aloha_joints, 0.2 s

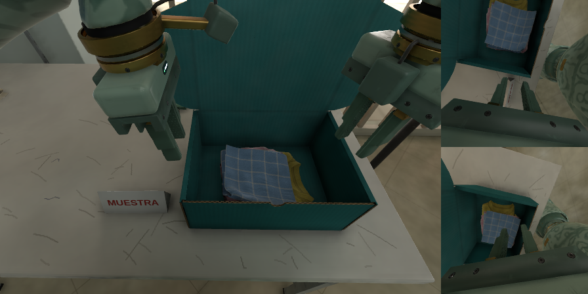R joints 138 52 -97 124 -96 111 102, 407 -188 202, -4 8 -100, -91 -42 0, 28. L joints 108 26 -64 119 154 -132 54, 404 64 200, -1 -13 -99, -100 1 1, 30. Torso joints 187. Base. Head 0 50. Camera 214 -1 414, 64 0 -77, 0 -100 0
[1.892, 0.461, -1.116, 2.080, 2.691, -2.305, 0.942, 0.27, 2.405, 0.901, -1.688, 2.169, -1.673, 1.930, 1.775, 0.25, 0.187, 0.000, 0.000, 0.000, 0.000, 0.872]

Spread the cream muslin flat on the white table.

[1.891, 0.463, -1.114, 2.082, 2.690, -2.305, 0.941, 0.27, 2.405, 0.897, -1.687, 2.169, -1.673, 1.930, 1.779, 0.25, 0.187, 0.000, 0.011, 0.000, 0.001, 0.869]
